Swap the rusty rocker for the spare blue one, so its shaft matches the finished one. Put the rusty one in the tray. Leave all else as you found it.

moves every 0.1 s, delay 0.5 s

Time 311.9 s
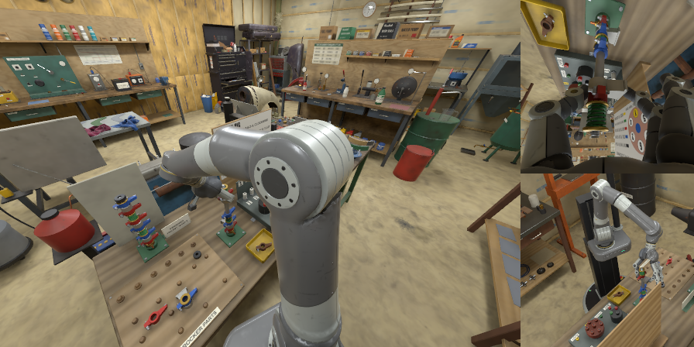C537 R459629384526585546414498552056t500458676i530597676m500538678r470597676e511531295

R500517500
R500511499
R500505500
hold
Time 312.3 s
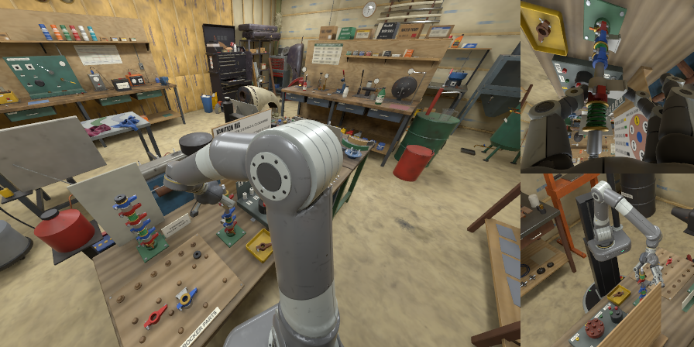C537 R459640384526585546414498552056t500458676i530597676m500538678r470597676e509533302

hold
R500502500t500507499m500489498
Rt500501500m500500501
Rt500498500m500501500
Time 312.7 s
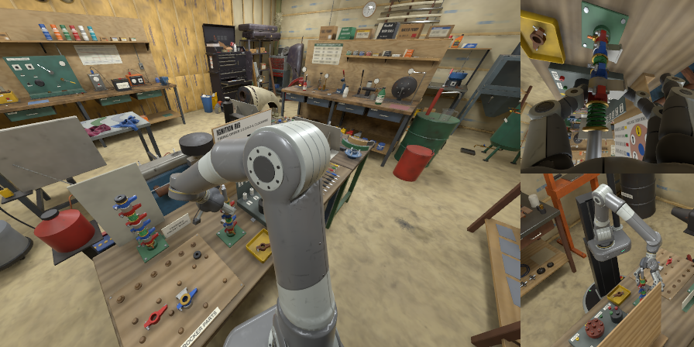C537 R459647384526585546414498552056t500458676i530597676m500538678r470597676e508534305

Rt500497500m500503500
Rt500496500m500503500
R500500499t500493500i500508496m500508500r500508496
R495499491t500493500i500516491r500516490
R490498483t500496500i500521487r500516490
R485498475499501501500i500517488r500515490
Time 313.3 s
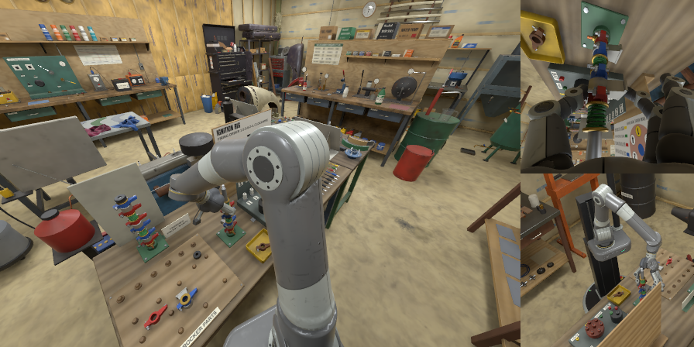C537 R459647384526585546414498551060t500457676i530597676m500540679r470597676e508534305

R482500470498501501500i500512490r500514490
R480504465496502502500i500507494r500510492
R477508461494502504500i500505495r500506494
R476510460493502505500r500503497
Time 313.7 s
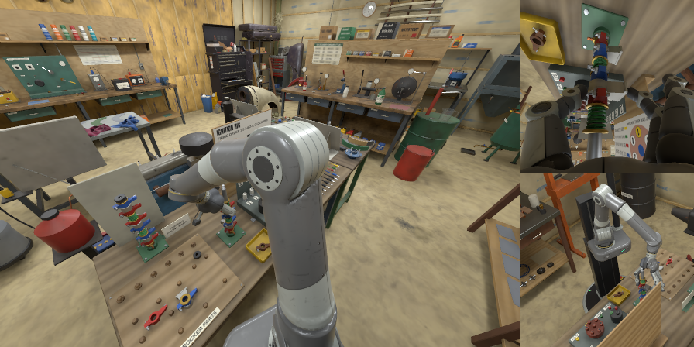C537 R458648383526585546414498552071t500452676i530604673m500546679r470603672e508534304

R477510460493503505500i500502498r500502498
R477510459493503505500
R477510459492503505500
R476510459492503505500
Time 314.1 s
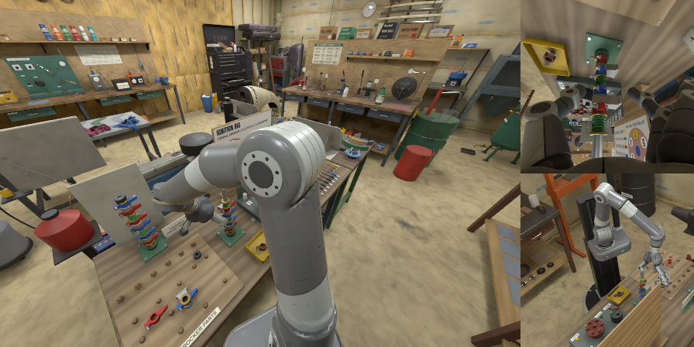C537 R450648370525587543415497553074t500450676i530621660m500548678r470621660e506533302

R476510460493503505500e494504507
R476510459493503506500
R478510460493503506500
R478511459492503506500
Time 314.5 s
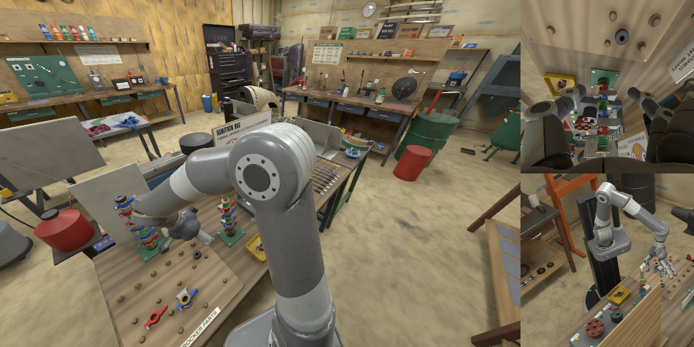C537 R439653351520592534418497557074t500450676i530624657m500548678r470624657e503534301

R477511460492503506500
R476510460493503506500
R477510459493502506500
R478510461494502506500
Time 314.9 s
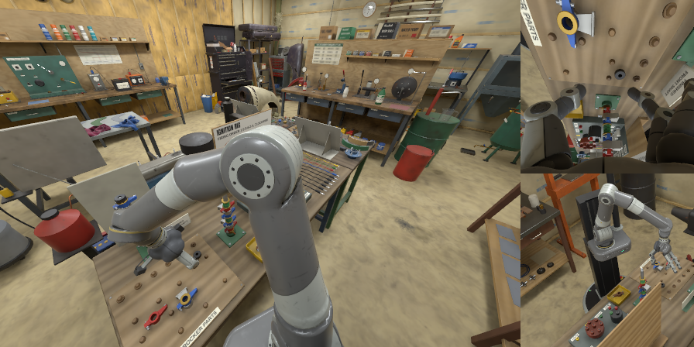C537 R427658330513597522421496562074t500450676i530625657m500548678r470624657e499535303

R480509464494503506500
R485507474495502504500
R491504484497501503500e495504506
R496502492e499502504
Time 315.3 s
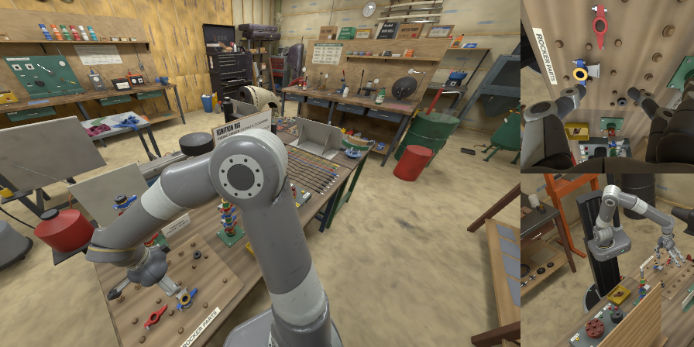C537 R417662312505599511424497565074t500450676i530625657m500548678r470624657e493538305

R499501496499500501500
R499501498
hold
R500500500
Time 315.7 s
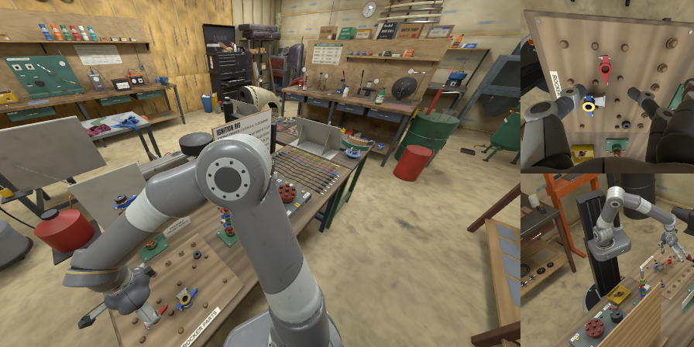C537 R409666298499600504427497568074t500450676i530625657m500548678r470624657e489540307

hold
hold
hold
R500505500t500505500m500495500
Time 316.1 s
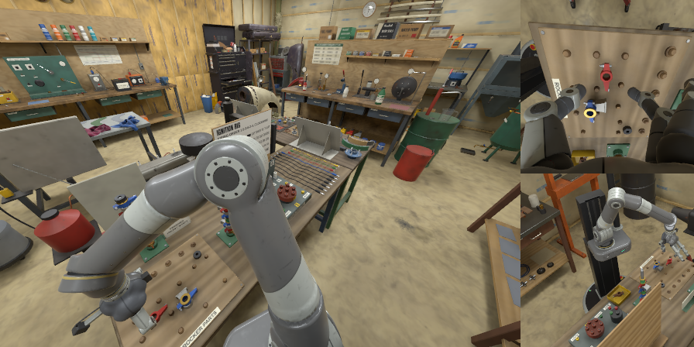C537 R408667296498600503427496568074t500450676i530625657m500548678r470624657e489540307

R500510500
R500513500t500505500
R500514500t500505500m500495500
R500515500t500505500m500495500
R500516500500501500500t500505500m500494500
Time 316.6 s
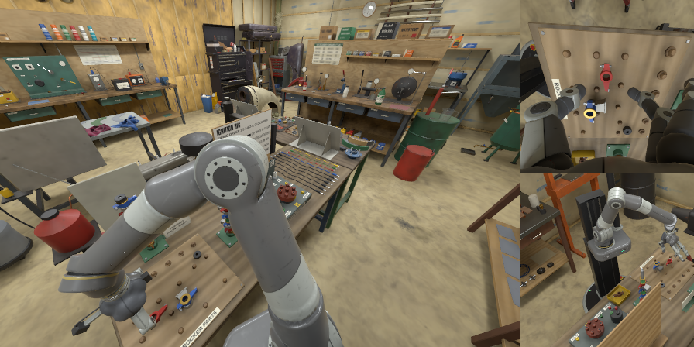C537 R408667296497600503427496568074t500450676i530625657m500548678r470624657e489540307

R500516501t500505500m500494499
R500516500t500505500m500494499
R500515500t500505500m500494500
R500514500t500505500
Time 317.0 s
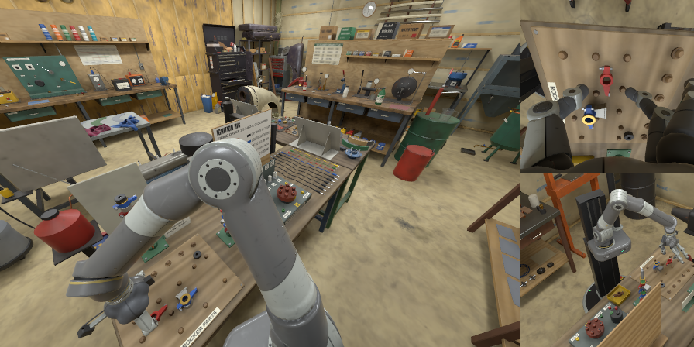C537 R408674296498600503427497568061t500456676i530625657m500541679r470624657e485543310

R500512500t500505500m500496500
R500510500t500505500m500495500
R500507500t500505500m500495500
R500505500t500505500m500495500
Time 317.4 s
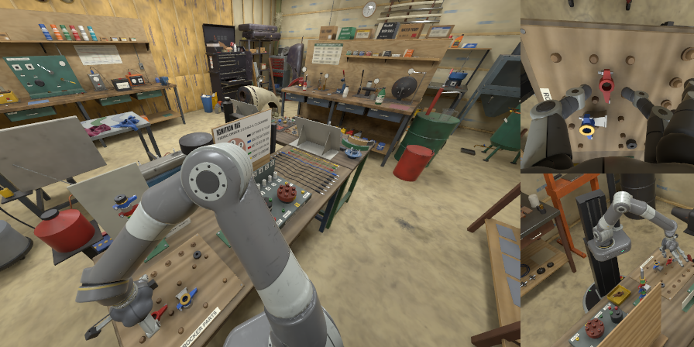C537 R407681296498600503428497569050t500461676i530625657m500534678r470624657e480546311

Rt500505500m500495500
Rt500505500m500495500
Rt500505500m500495500
Rt500505500m500500499
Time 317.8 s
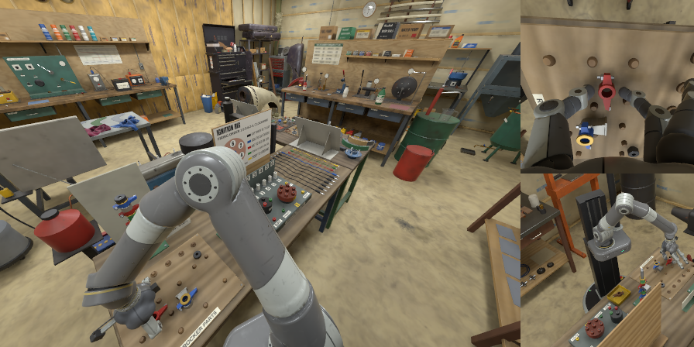C537 R407685296498600503428497569041t500466676i530625657m500530678r470624657e478548312

R500501501500500501500t500502500m500501500
Rt500503499i500499501m500495498r500499501
Rt500505498i500495505m500489497r500495504
Rt500508497i500493506m500486496r500493506
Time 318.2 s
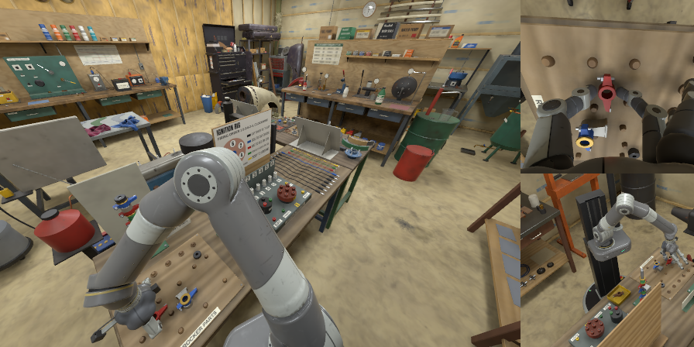C537 R407686296498600503428497569031t500470676i530625657m500525678r470624657e477548312

Ri500493506m500488497r500492506
R500500501t500507498i500492506m500490497r500492506
R500498501i500492506r500492506
R500494501i500492506m500492497r500492505
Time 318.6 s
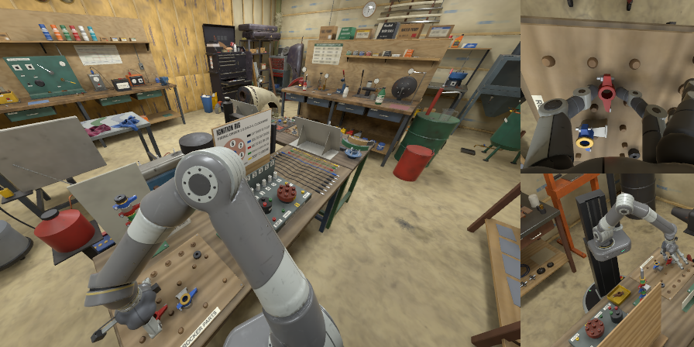C537 R407686296497600502428497569029t500472676i530624657m500524678r470624657e478548313

R500486500t500504499i500492505m500495499r500492505
R501479500t500503499i500494504m500496499r500492505
R502469503i500498501r500495503
R505462508t500504499i500498501m500494498
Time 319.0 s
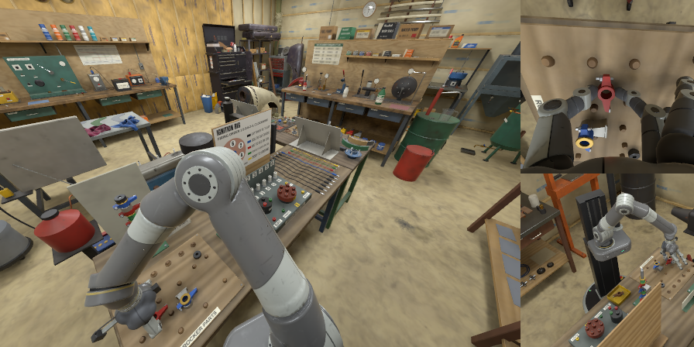C537 R407686296497600502428497569027t500472675i530616664m500522678r470615665e478548313

R510460515t500505499i500498501m500493498r500498501e530484494
R514462523i500496502m500491497r500496502e533485493
R517463529t500506499i500494503m500490497r500494503
R519464529t500507498i500494503m500489496r500494503
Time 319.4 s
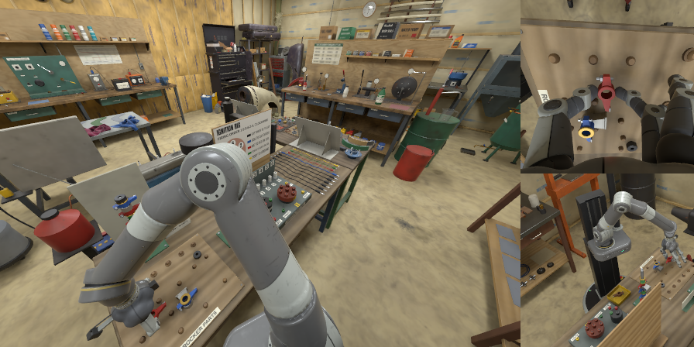C537 R408677297497600503428496569028t500472675i530607670m500523678r470605671e484544310

R520465530i500493503m500489496r500495503
R519465531t500508498i500494503m500488496
R519465531r500497501
R519465531
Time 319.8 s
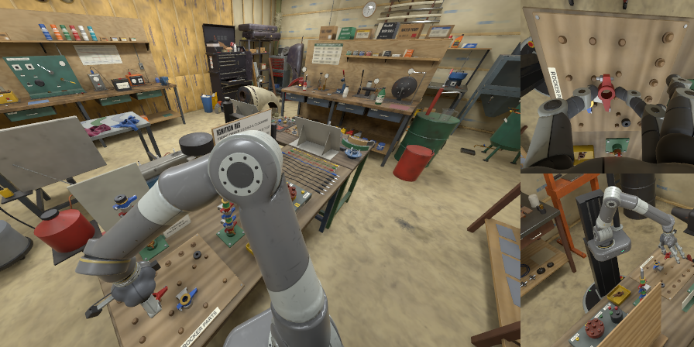C537 R413660306496600503427496569027t500472676i530603672m500523678r470601673e498536305

R519465531
R519464531
R519465530
R519465530
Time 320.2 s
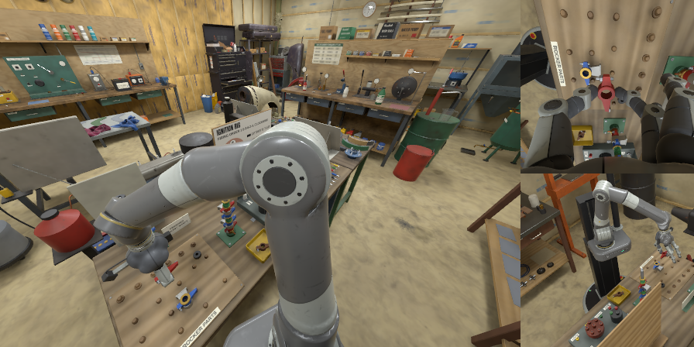C537 R421646318496600503427496569027t500472676i530597675m500522678r470596676e508532297

R519465531
R520466531
R521467533
R521469534
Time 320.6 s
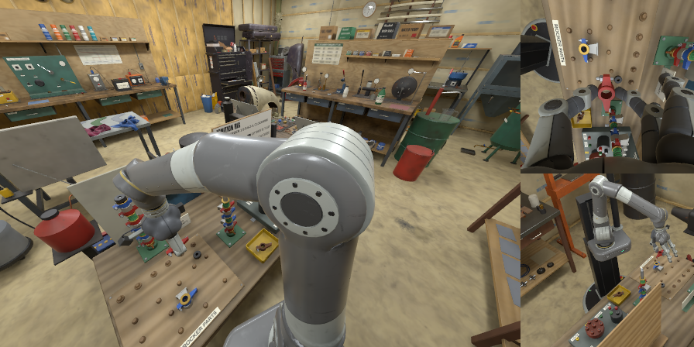C537 R430630332496600502428496569027t500472676i530595676m500522678r470594676e513529286

R523474536
R524479538
R525485540
R526490541
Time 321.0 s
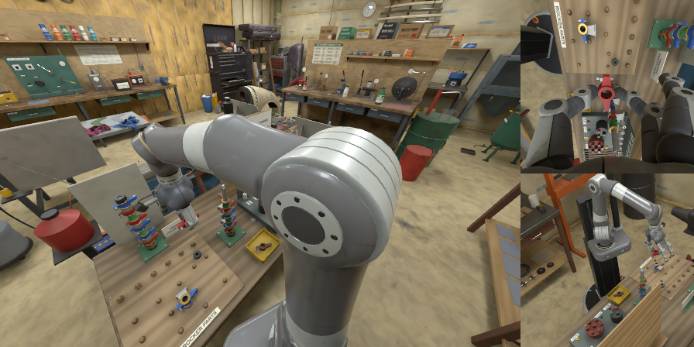C537 R438615345497600502427496569027t500472676i530595676m500522678r470594676e515528281

R525497541e510505528
R524502538
R519504530
R512504519
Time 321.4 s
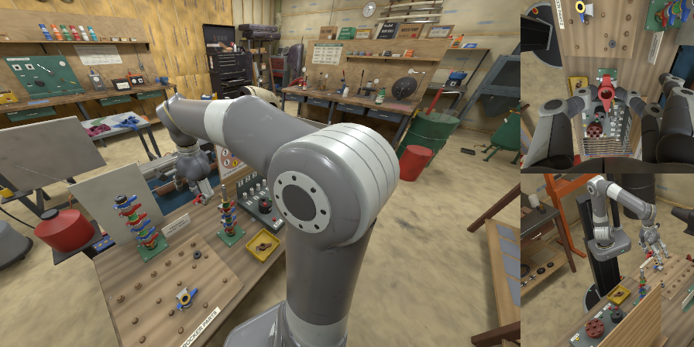C537 R450603364497600502427496569027t500472676i530595676m500522678r470594676e517529288

R505502508
hold
hold
hold
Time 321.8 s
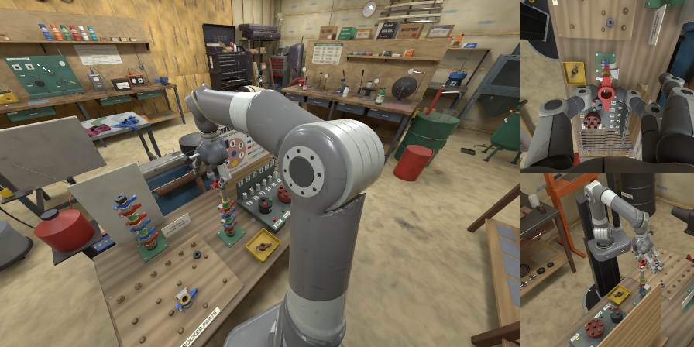C537 R460603379497600502428496569027t500472676i530595676m500522678r470594676e520531297

R500500500
R500501500
R500505500500501499500
R499509499
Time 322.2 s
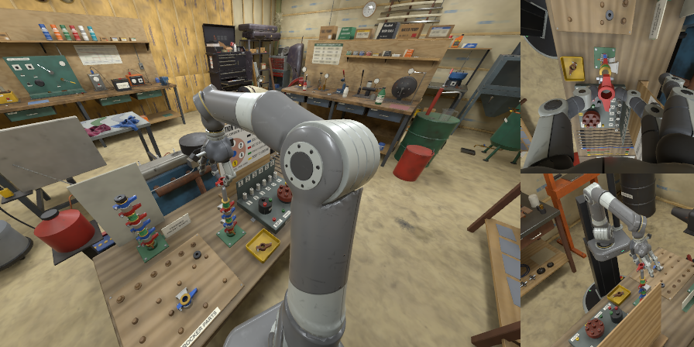C537 R462604382497600502428496569027t500472676i530595676m500522678r470594676e521532301

R499512500
R500512500
R500510500
R500507499
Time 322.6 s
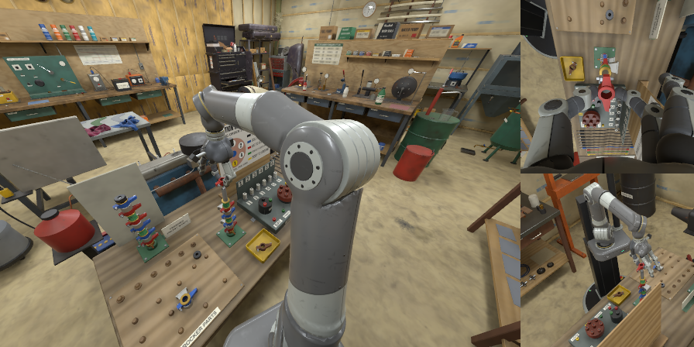C537 R462605382498600502428497569027t500472676i530595676m500522678r470594676e521532301

R500506499
R501506500
R501510500
R500515500
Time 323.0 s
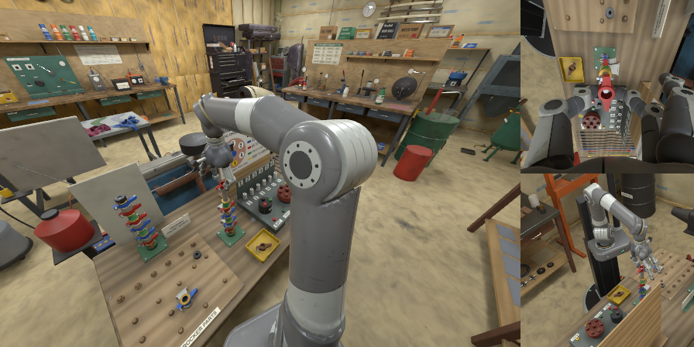C537 R462610382498600502428497569027t500472676i530595676m500522678r470594676e521532302

R500521500
R500525500
R500522500
R500516500
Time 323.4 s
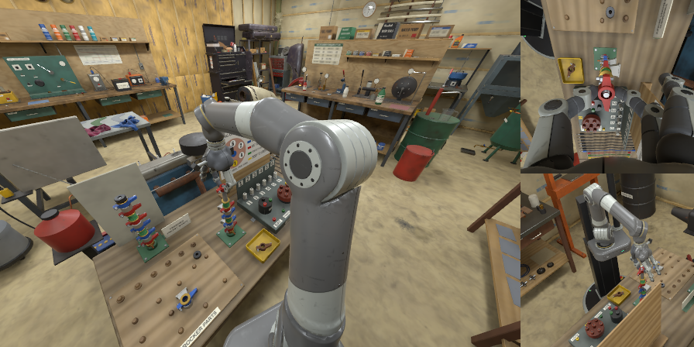C537 R462613382498600502428497569027t500472676i530595676m500522678r470594676e521532302

R500511500
R501508500
hold
R500501500
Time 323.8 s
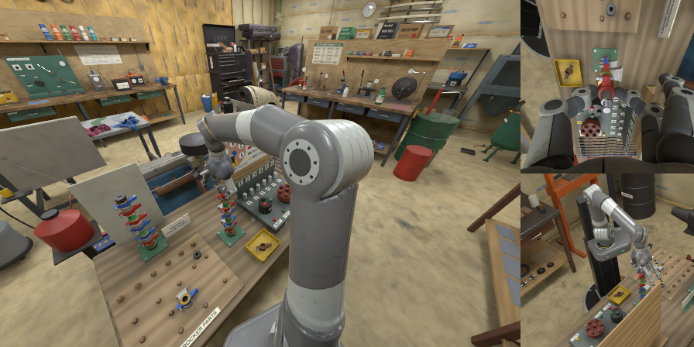C537 R462623382498600502428497569027t500472676i530595676m500522678r470594676e522533304

hold
hold
Rt500506498m500491497
Rt500502499m500497499
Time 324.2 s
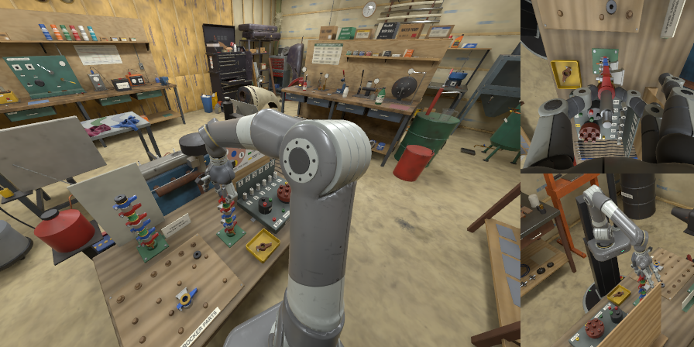C537 R462627382498600502428497569027t500472676i530595676m500522678r470594676e522533305

Rt500499500m500501500
Rt500498500m500502500
Rt500496500m500503500
R501499501t500495500m500504500
R500490500t500488500i500514492m500513500r500514493
R499480499t500481500i500517491m500521500r500520489
R497480494t500476500i500517490m500526500
R495488488500499500500t500482500i500516489r500518488
R491502480500498500500i500513490
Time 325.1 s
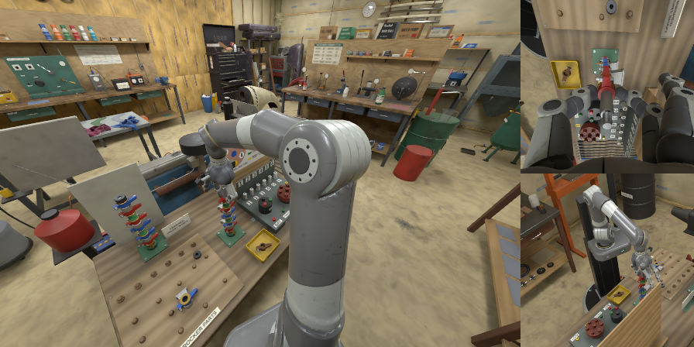C537 R462628382498600502428497569032t500470676i530595676m500525678r470594676e522533305

R488516472500498500500i500510492r500509493
R485526466500497500500i500506495
R484530463500497500500r500502498
R484530462499497500500
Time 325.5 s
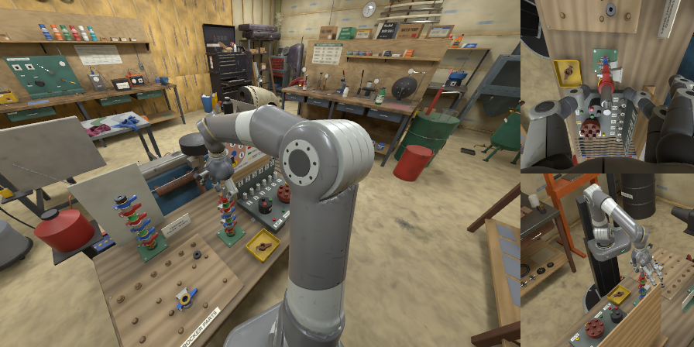C537 R461621381498600503428497569066t500454676i530610668m500543678r470611667e521532303

R483530462499497500500
R483530463500497500500r500503497
R483530463500497501500e498500499
R484530462500497501500
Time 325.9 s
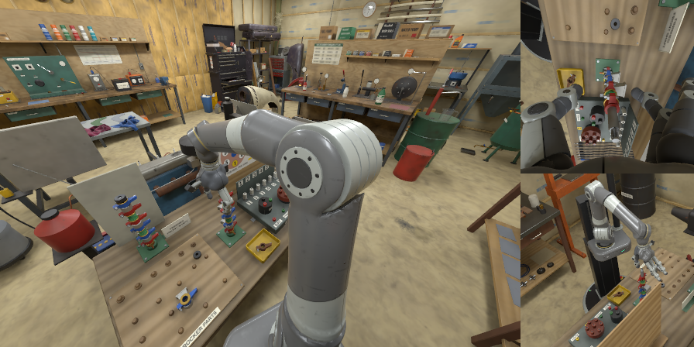C537 R456627370498600503426497567087t500444676i530623658m500554678r470623659e519530296

R484530463500497500500
R483530462499496500500
R483530462499496501500
R484530463500497501500
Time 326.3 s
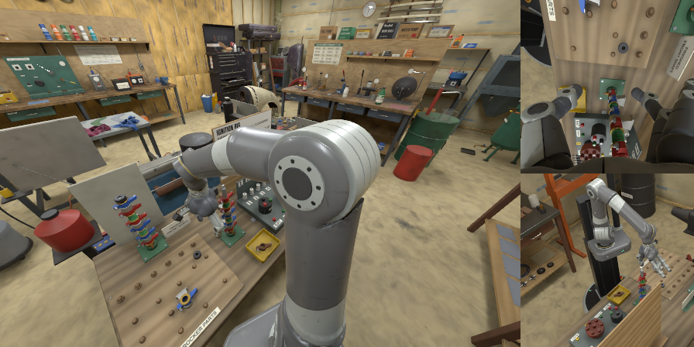C537 R448641353498600502423497563087t500444676i530625657m500554678r470622659e517530292

R484530463500497501500
R484530464500497501500
R485527466500497500500
R489519475
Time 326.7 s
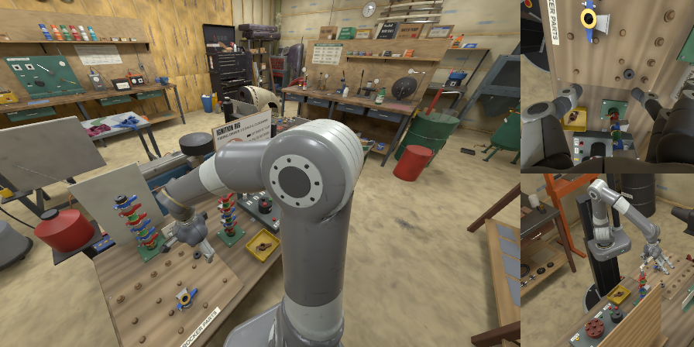C537 R441655336498600502420498559087t500444676i530625657m500554678r470622659e514531296

R493512485499499501500
R497506492499499501500
R499503496
R499502498
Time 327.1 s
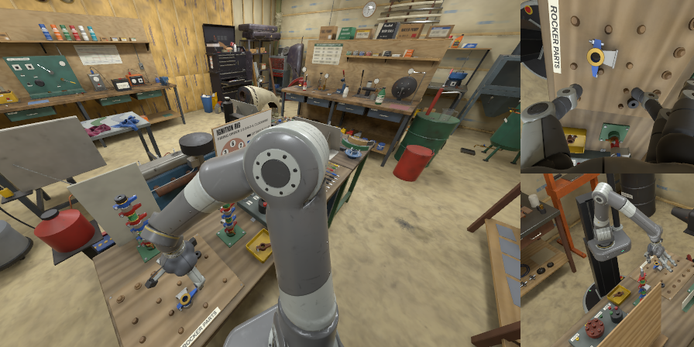C537 R434668319498600502417497556087t500444676i530625657m500554678r470622659e507533303

hold
R500500500
hold
hold
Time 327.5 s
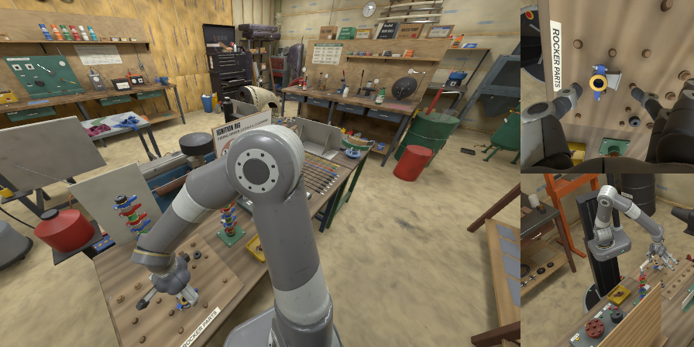C537 R430674311498600501416497554087t500444676i530625657m500554678r470622659e501536306

hold
R500505500t500505500m500495500r500502498
R500511500
R500515500m500495500
R500516500t500505500m500495500
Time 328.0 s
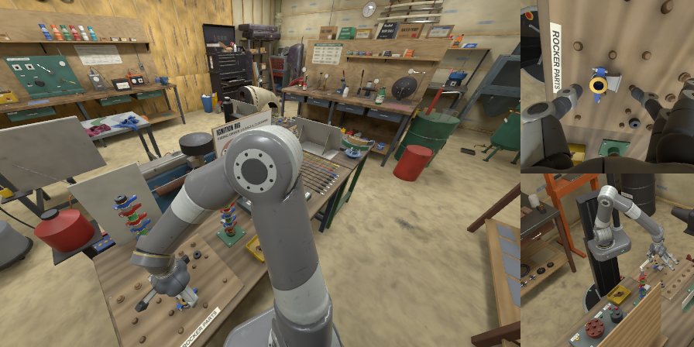C537 R430675311497600501416497553087t500444676i530625657m500554678r470622659e501536306

R501515500t500505500m500495500
R500514500t500505500m500495500
R500511500t500505500m500495500
R500507500500499500500t500505500m500495500
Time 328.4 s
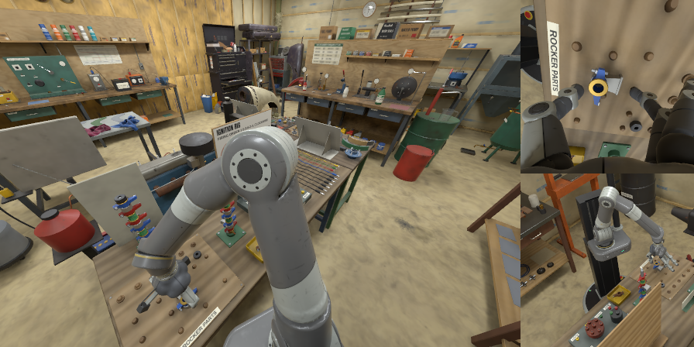C537 R430678311498600501416497553080t500447676i530625657m500550678r470622660e500537308

Rt500505500m500495500
Rt500505500m500495500
Rt500505500m500495500
Rt500505500m500495500
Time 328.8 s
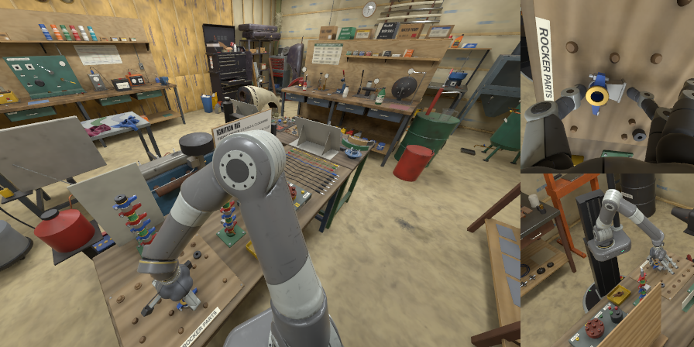C537 R430686311498600501416497553069t500452676i530625657m500545678r470621660e494540312

Rt500503499
Rt500508499i500497503m500488498r500500499
Rt500513497i500493506m500481495r500496503
Rt500514497i500491507m500479494r500493506
Rt500515497i500492506m500478494r500494505
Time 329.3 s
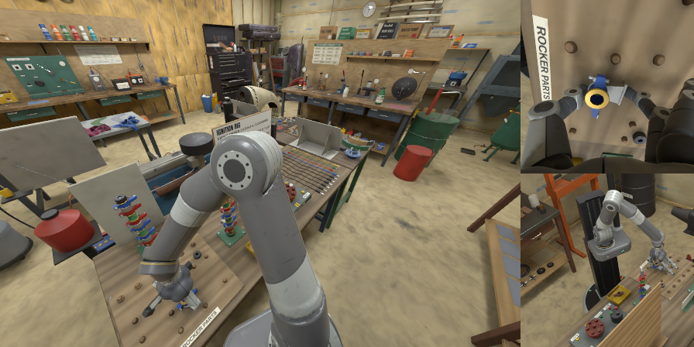C537 R430686311498600501415498553059t500457676i530625657m500539678r470621660e494541312

Ri500492506r500495503
R500497500t500515497i500492505r500496503
R500494500i500492505r500497502
R500487500i500492505e510495496
R501478500i500492505e516491492
